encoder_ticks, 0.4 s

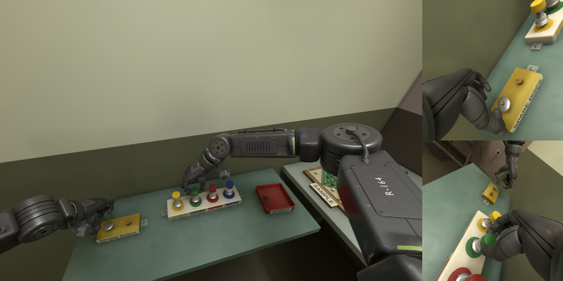R joints 95 38 -108 94 115 -44 -39, 519 -71 847, 1 -3 -100, 14 99 -2, 21, tips 15 22 104, 20 56 106, 5 56 105, -9 36 47, -18 35 43. L joints 84 65 -101 116 56 -46 42, 503 217 817, 0 0 -100, -92 40 0, 23, tips 13 -14 90, 14 -64 92, 5 -37 62, -8 -34 55, -18 -33 50. Torso joints 629. Base. Camera 138 -23 1318, 80 -22 -56, -27 -96 0
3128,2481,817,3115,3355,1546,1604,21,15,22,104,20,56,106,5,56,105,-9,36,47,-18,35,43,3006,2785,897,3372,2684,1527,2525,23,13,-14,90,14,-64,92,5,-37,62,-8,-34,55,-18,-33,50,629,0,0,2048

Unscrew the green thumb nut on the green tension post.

3063,2402,907,2932,3508,1283,1171,7,14,25,104,20,54,105,6,54,105,-9,36,46,-18,34,44,3009,2785,898,3374,2687,1524,2523,24,13,-14,91,13,-64,92,5,-37,62,-8,-34,55,-18,-33,50,627,0,0,2048
